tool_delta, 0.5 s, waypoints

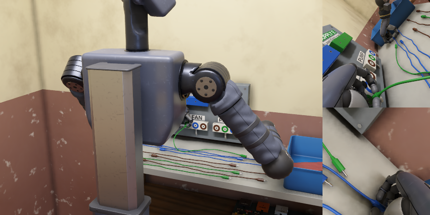R 446 677 1429, 9 100 -1, 39 -3 92, 6, tips 17 32 106, 18 62 108, 6 44 74, -10 40 66, -21 39 59. L 115 586 1650, 40 91 10, -87 35 35, 0, tips 18 -36 106, 21 -57 108, 6 -45 63, -10 -43 56, -22 -41 51. Base. Camera 673, 0 28 96, 100 2 0

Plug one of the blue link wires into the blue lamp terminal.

R501500503500500499494t501508496i502490496m500500499r500500499l500501499 L512500497500499502505t500503500i498495500m500501500r500500500l501501501 B500500501
